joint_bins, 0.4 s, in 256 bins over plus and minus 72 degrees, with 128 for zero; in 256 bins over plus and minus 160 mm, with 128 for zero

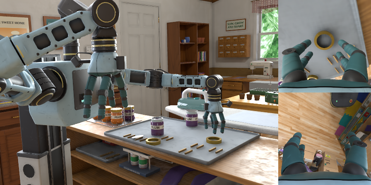R joints 130 76 -98 115 -68 113 132, 368 -331 315, 0 0 -100, 0 100 0, 112, tips 19 -66 131, 19 66 131, -19 66 131, -19 -66 131. L joints 71 56 -70 72 79 -90 138, 544 399 75, -1 0 -100, 55 -84 0, 67, tips 19 41 131, 19 -42 131, -19 -41 131, -19 41 131. Torso joints 701. Base. Camera 685 -939 445, -35 92 -14, 94 35 -4

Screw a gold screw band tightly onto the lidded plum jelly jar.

128 128 128 128 128 128 128 255 128 128 128 128 128 128 128 128 128 128 128 128 128 128 128 128 128 128 127 153 128 128 128 128 128 128 128 128 128 128 128 128 128 128 128 128
